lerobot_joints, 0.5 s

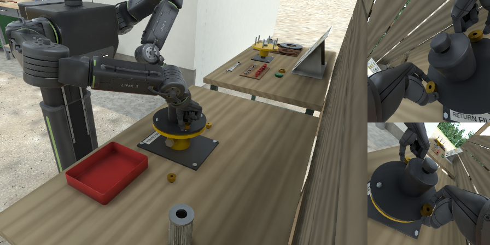R joints 93 30 -104 79 121 -51 -46, 565 -55 139, 0 -2 -100, 13 99 -2, 14, tips 10 22 104, 12 60 105, 5 38 53, -9 36 47, -18 35 43. L joints 124 7 -133 120 78 -70 143, 449 61 140, -1 0 -100, -83 -56 0, 14, tips 15 -22 104, 13 -60 106, 6 -38 52, -9 -36 47, -18 -35 43. Torso joints 757. Base. Camera 906 -682 572, -42 75 -51, 86 51 4
{"right_j1.pos": 93.3, "right_j2.pos": 30.1, "right_j3.pos": -104.2, "right_j4.pos": 78.7, "right_j5.pos": 121.0, "right_j6.pos": -50.5, "right_j7.pos": -46.5, "right_grip.pos": 18, "right_thumb_x.pos": 9.6, "right_thumb_y.pos": 21.8, "right_thumb_z.pos": 104.3, "right_index_x.pos": 12.2, "right_index_y.pos": 60.1, "right_index_z.pos": 105.3, "right_middle_x.pos": 5.3, "right_middle_y.pos": 37.6, "right_middle_z.pos": 52.9, "right_ring_x.pos": -8.7, "right_ring_y.pos": 35.7, "right_ring_z.pos": 47.2, "right_little_x.pos": -18.0, "right_little_y.pos": 35.0, "right_little_z.pos": 42.7, "left_j1.pos": 123.9, "left_j2.pos": 7.0, "left_j3.pos": -133.0, "left_j4.pos": 119.6, "left_j5.pos": 77.8, "left_j6.pos": -70.3, "left_j7.pos": 143.0, "left_grip.pos": 18, "left_thumb_x.pos": 15.0, "left_thumb_y.pos": -21.6, "left_thumb_z.pos": 104.3, "left_index_x.pos": 12.9, "left_index_y.pos": -59.9, "left_index_z.pos": 105.5, "left_middle_x.pos": 5.5, "left_middle_y.pos": -37.6, "left_middle_z.pos": 52.3, "left_ring_x.pos": -8.9, "left_ring_y.pos": -35.8, "left_ring_z.pos": 46.7, "left_little_x.pos": -18.3, "left_little_y.pos": -35.1, "left_little_z.pos": 43.0, "t1.pos": 756.5, "forward.pos": 0.0, "left.pos": 0.0, "turn_left.pos": 0.0}

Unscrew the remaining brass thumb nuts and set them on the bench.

{"right_j1.pos": 111.3, "right_j2.pos": 27.0, "right_j3.pos": -127.6, "right_j4.pos": 100.1, "right_j5.pos": 70.7, "right_j6.pos": -34.0, "right_j7.pos": 58.2, "right_grip.pos": 24, "right_thumb_x.pos": 11.2, "right_thumb_y.pos": 17.4, "right_thumb_z.pos": 104.3, "right_index_x.pos": 12.2, "right_index_y.pos": 61.1, "right_index_z.pos": 105.3, "right_middle_x.pos": 5.3, "right_middle_y.pos": 37.6, "right_middle_z.pos": 57.9, "right_ring_x.pos": -8.7, "right_ring_y.pos": 35.7, "right_ring_z.pos": 48.2, "right_little_x.pos": -18.0, "right_little_y.pos": 34.0, "right_little_z.pos": 45.7, "left_j1.pos": 118.3, "left_j2.pos": 30.1, "left_j3.pos": -130.7, "left_j4.pos": 129.1, "left_j5.pos": 48.5, "left_j6.pos": -51.8, "left_j7.pos": 98.6, "left_grip.pos": 23, "left_thumb_x.pos": 13.4, "left_thumb_y.pos": -17.4, "left_thumb_z.pos": 104.3, "left_index_x.pos": 13.1, "left_index_y.pos": -60.5, "left_index_z.pos": 105.4, "left_middle_x.pos": 5.5, "left_middle_y.pos": -36.6, "left_middle_z.pos": 57.3, "left_ring_x.pos": -7.9, "left_ring_y.pos": -33.8, "left_ring_z.pos": 49.7, "left_little_x.pos": -18.3, "left_little_y.pos": -35.1, "left_little_z.pos": 45.0, "t1.pos": 756.3, "forward.pos": 0.2, "left.pos": -0.1, "turn_left.pos": 0.0}
